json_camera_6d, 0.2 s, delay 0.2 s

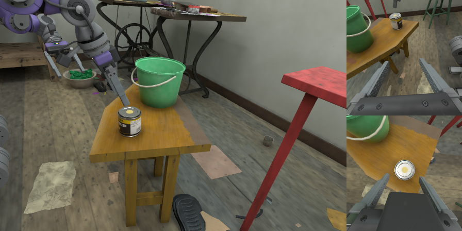R -156 -61 590, 22 71 67, 51 50 -70, 80. L -403 -170 797, 53 83 -16, -72 35 -60, 80. Camera 409, 11 -85 -52
{"right": {"position": [-0.156, -0.061, 0.590], "rotation": [0.829, -0.495, 0.260, 0.515, 0.495, -0.700], "gripper": 0.080}, "left": {"position": [-0.403, -0.170, 0.797], "rotation": [0.450, -0.433, -0.781, -0.718, 0.345, -0.605], "gripper": 0.080}}

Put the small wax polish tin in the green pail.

{"right": {"position": [-0.150, -0.042, 0.605], "rotation": [0.829, -0.495, 0.261, 0.516, 0.494, -0.700], "gripper": 0.080}, "left": {"position": [-0.403, -0.170, 0.797], "rotation": [0.450, -0.433, -0.781, -0.718, 0.345, -0.605], "gripper": 0.080}}
